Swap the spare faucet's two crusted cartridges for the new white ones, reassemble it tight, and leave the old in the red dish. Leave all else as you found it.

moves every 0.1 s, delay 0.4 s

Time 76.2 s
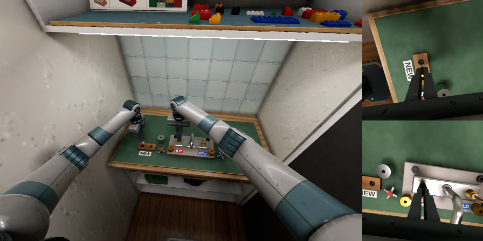C545 R499673390500600500599500489006e553599322 L442680390500600500520500598006e401615315

R554466493499507500500 L570486500500543500500
R562482491499507500500 L570485499500542500500
R567499490499507500500 L569486499500542500500
R569515490499507500500 L566489499500538500500e550482519
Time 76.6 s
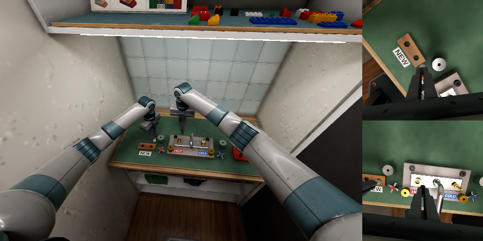C545 R508652390500600501599500483006e564595326 L466675391500600500565500576006e413612323

R568523491500507500500 L558495499500533499500
R567528491500507499500e547514480 L539500499500522499500
R566529492500507499500e545512479 L520504499
R565529491500507499500
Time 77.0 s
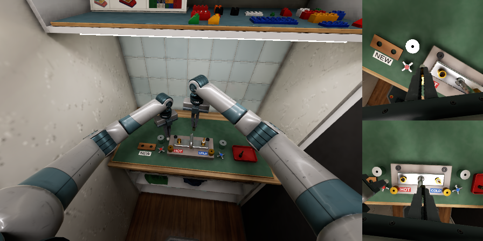C545 R526648388500600500597500476006e582598322 L485671391500600500590500543006e428607330

R564529491500506500500 L501502498
R565529491500506500500
R566529492500507500500
R566530492500507500500
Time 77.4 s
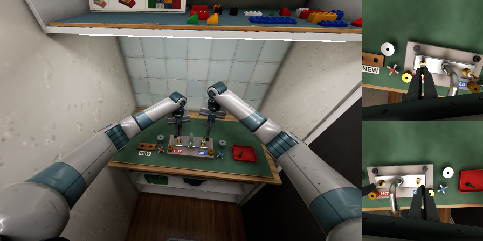C545 R547657386500600500595500469006e597602315 L497671391500600500598500520006e435605332

R565530492500507499500
R565530492500507499500
R562530492500507499500
R552528493501506499500e517502486
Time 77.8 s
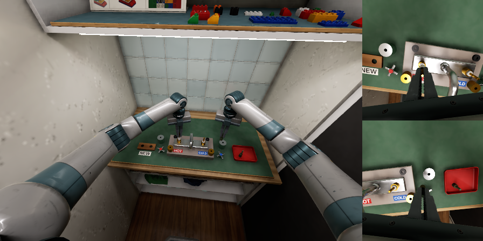C545 R569667383500600500592500462006e610606307 L498672391501600500598500520006e435606332

R538525494501505500500
R522516496
R510507498
hold
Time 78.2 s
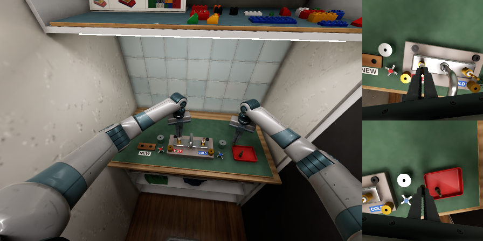C545 R590677381500600499589500455006e617608300 L498672391500600500598500520006e435606332

hold
R499499499
hold
hold
